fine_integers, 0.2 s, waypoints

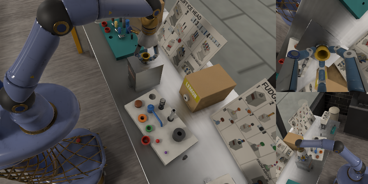R 596 96 205, -2 2 -100, 98 17 -1, 36, tips 0 -26 146, 25 13 146, -21 12 146. Camera 343 -461 847, 19 50 -84, 94 -34 1
59635,9560,20534,-20021,-23858,-125,3602,0,-2590,14640,2476,1331,14621,-2086,1189,14563

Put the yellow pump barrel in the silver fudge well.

59556,9531,20207,-20024,-23864,-148,2096,100,-491,13736,162,-340,13321,-177,-110,13554
